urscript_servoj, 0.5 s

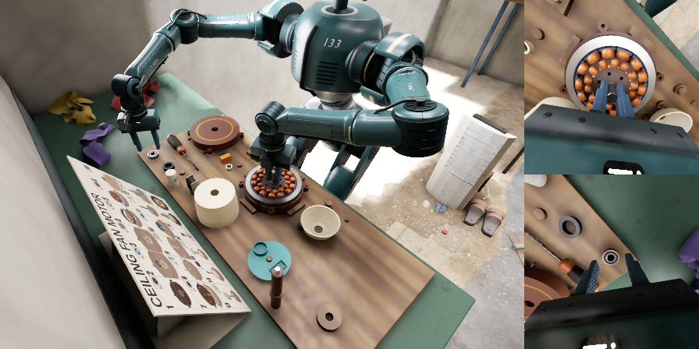R joints 97 33 -113 64 -76 75 -31, 586 -259 884, 0 1 -100, 86 -51 0, 47. L joints 102 38 -110 115 -82 75 -82, 381 123 895, -8 -3 -100, -41 91 1, 15. Torso joints 360. Base. Camera 775 545 1485, -45 -54 -71, -76 65 -1
servoj([1.6940, 0.5785, -1.9657, 1.1248, -1.3227, 1.3141, -0.5453]) # right
rq_move(145) # right
servoj([1.7750, 0.6571, -1.9160, 2.0042, -1.4270, 1.3003, -1.4290]) # left
rq_move(221) # left
set_torso([0.360])
set_base([0.000, 0.000, 0.0000])

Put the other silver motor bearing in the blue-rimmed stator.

servoj([1.6849, 0.5856, -1.9685, 1.1334, -1.3286, 1.3020, -0.5431]) # right
servoj([1.7735, 0.6566, -1.9154, 2.0016, -1.4267, 1.3011, -1.4308]) # left
rq_move(193) # left
